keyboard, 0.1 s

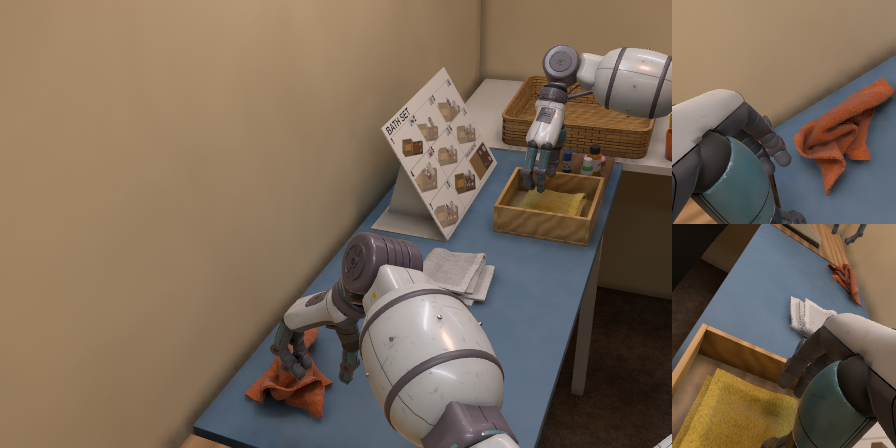R 417 785 1490, 0 100 -1, -60 0 -80, 57, tips 21 19 153, 30 96 154, 6 97 154. L -80 753 854, 0 100 -1, 92 0 -40, 52, tips 21 -22 153, 30 -94 155, 6 -94 155. Camera 1693, -4 50 86, 100 8 0

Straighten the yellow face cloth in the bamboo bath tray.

R> a3 r2 w1 e1 x1
